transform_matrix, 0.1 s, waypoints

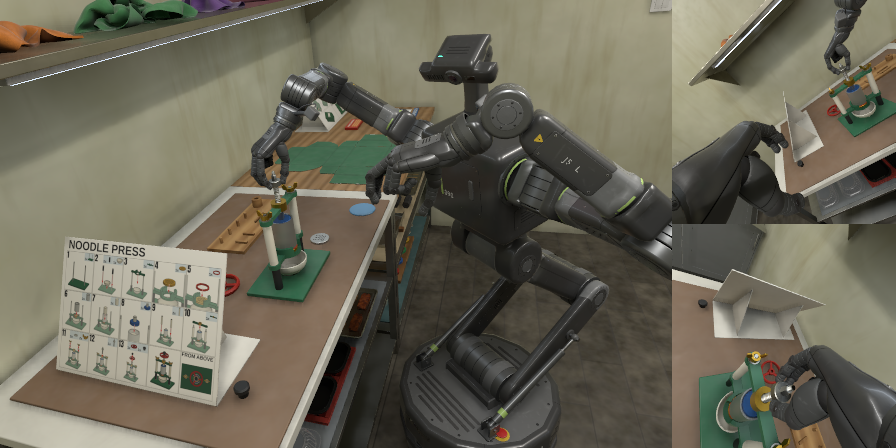R 513 -208 292, 0 0 -100, 100 3 0, 22, tips 16 28 125, 24 65 125, 6 65 126, -9 40 61, -21 39 55. L 440 236 384, 22 -20 -95, -71 64 -30, 66, tips 15 -6 124, 24 -87 125, 7 -88 125, -10 -41 66, -21 -39 60. Base. Camera 831 822 736, -36 -80 -48, -88 46 -10
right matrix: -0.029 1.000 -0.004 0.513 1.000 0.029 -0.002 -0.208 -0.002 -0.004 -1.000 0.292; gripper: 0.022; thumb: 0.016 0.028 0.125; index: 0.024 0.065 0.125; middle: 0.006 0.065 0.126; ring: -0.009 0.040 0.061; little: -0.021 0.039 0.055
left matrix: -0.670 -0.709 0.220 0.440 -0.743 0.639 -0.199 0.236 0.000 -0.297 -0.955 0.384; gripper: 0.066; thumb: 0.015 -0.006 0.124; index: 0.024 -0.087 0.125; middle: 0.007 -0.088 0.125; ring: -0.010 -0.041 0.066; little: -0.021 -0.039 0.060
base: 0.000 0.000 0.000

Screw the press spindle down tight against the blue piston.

right matrix: 0.444 0.896 -0.006 0.514 0.896 -0.444 -0.001 -0.209 -0.003 -0.005 -1.000 0.292; gripper: 0.008; thumb: 0.016 0.031 0.124; index: 0.024 0.063 0.124; middle: 0.006 0.063 0.125; ring: -0.009 0.040 0.062; little: -0.021 0.039 0.056
left matrix: -0.669 -0.709 0.220 0.440 -0.743 0.639 -0.198 0.236 0.000 -0.296 -0.955 0.384; gripper: 0.067; thumb: 0.014 -0.005 0.124; middle: 0.007 -0.089 0.125
